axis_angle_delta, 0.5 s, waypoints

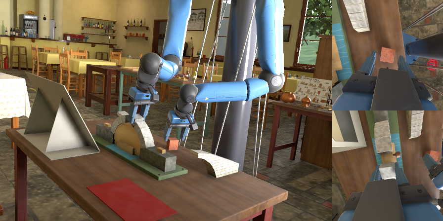R 425 -22 949, 0 -29 -96, -100 0 0, 39. L 237 -9 858, -15 -43 -89, -94 33 0, 64. Base. Camera 1118 947 1227, -64 -74 -20, -77 64 8

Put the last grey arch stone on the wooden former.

right position: 0.0 0.1 -0.8; rotation: -0.41 -0.69 0.60 0.1; gripper: 2.8
left position: -0.3 -0.9 -1.7; rotation: -0.63 -0.53 0.56 0.1
base: 0.0 0.0 0.0
